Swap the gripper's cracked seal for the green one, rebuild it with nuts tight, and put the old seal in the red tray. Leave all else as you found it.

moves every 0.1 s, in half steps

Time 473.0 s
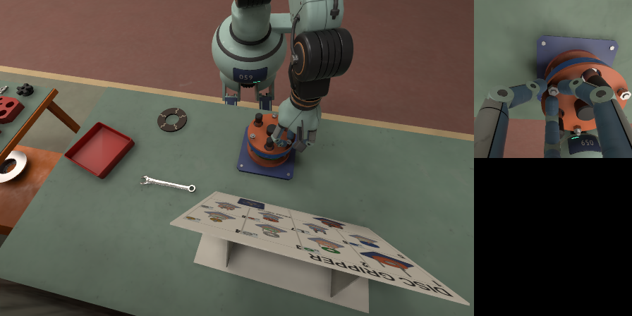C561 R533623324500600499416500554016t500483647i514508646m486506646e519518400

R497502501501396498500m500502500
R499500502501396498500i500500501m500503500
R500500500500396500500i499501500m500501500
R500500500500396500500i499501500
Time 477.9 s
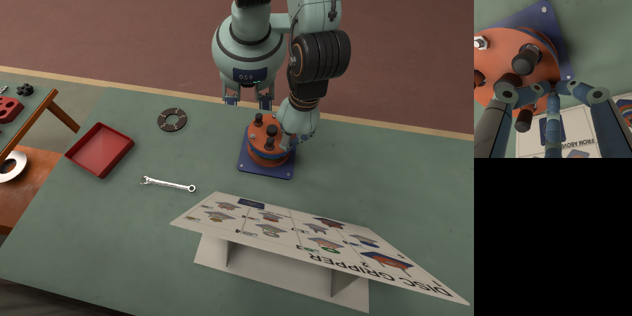C561 R533623324500600499535499406009t500487647i511506646m490507646e519518400

R500500500500604500500
R500500500500604500500
R498500499500604500500i493499497m504494497
R498500499500604500500
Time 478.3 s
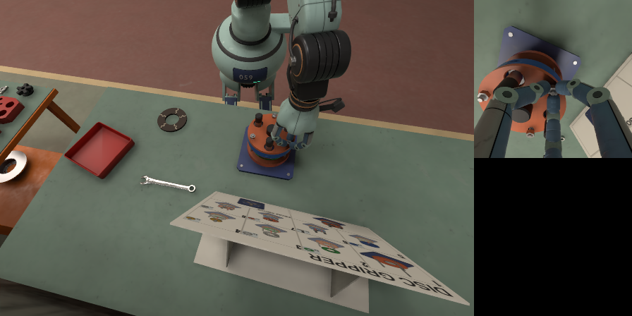C561 R533623324500600499459499409009t500487647i511506646m490507646e519518400

R500500500500604500500
R500500500500604500500
R500500500500604500500
R500500500500604500500
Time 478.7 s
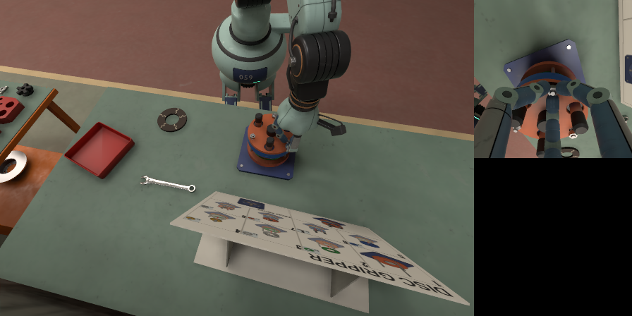C561 R533623324500600500411500455009t500487647i511507646m489506646e519518399

R500500500499604502500
R500500500499604502500
R500500500500604500500
R500500500498606499500i495497498m506496497
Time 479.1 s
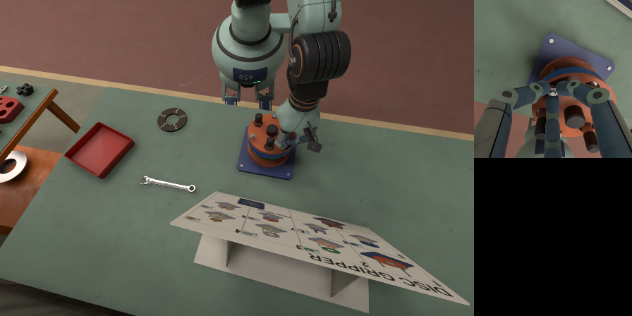C561 R533623324500600500409500540009t500487647i510507646m489506646e519518399

R500500500499606502500
R500500500500604500500
R500500500500596500500t500504498i496499498m504497497
R500500500500560500500t500501499i498500499m501498499
